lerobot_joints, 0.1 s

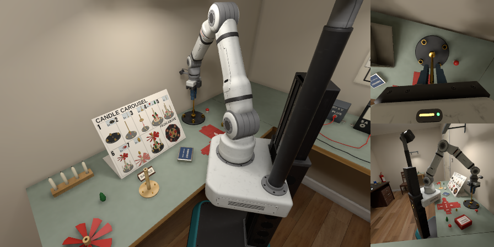R joints 60 27 110 0 43 -41, 308 -427 159, 0 0 -100, -33 -94 0, 17. Torso joints 519. Base. Camera 156 649 725, 15 -80 -58, -98 -18 -1
{"j1.pos": 59.8, "j2.pos": 27.0, "j3.pos": 110.3, "j4.pos": 0.0, "j5.pos": 42.8, "j6.pos": -40.7, "grip.pos": 16, "t1.pos": 519.2, "forward.pos": 0.0, "left.pos": 0.0, "turn_left.pos": 0.0}

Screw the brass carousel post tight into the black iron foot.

{"j1.pos": 59.8, "j2.pos": 27.0, "j3.pos": 110.3, "j4.pos": 0.0, "j5.pos": 42.8, "j6.pos": -40.7, "grip.pos": 0, "t1.pos": 519.2, "forward.pos": 0.2, "left.pos": 0.0, "turn_left.pos": 0.0}
